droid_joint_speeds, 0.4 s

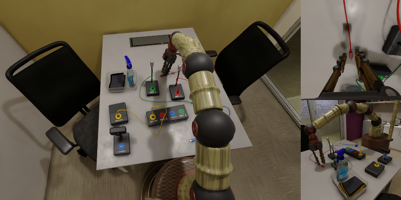R joints -6 51 23 42 12 67 -109, 799 132 44, -8 19 -98, -94 -34 1, 28. Torso joints 128. Base. Head 3 58. Camera 50 196 854, 52 3 -85, 5 -100 0

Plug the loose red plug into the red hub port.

[0.00, 0.05, 0.01, -0.01, 0.01, -0.05, -0.01, 0.79, 0.000, 0.000, 0.000, 0.000, 0.00, 0.00]
